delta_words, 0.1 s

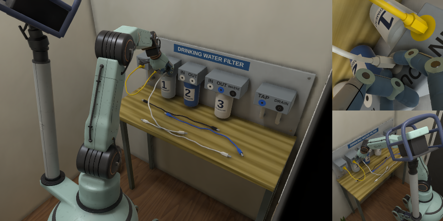R -12 622 1210, 29 86 42, 48 -51 71, 28, tips 0 28 103, 16 8 146, -17 7 145. Base. Camera 821, -1 58 81, 100 1 0

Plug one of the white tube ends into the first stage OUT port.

R away 1 close 5t500500500i492503501m505504502
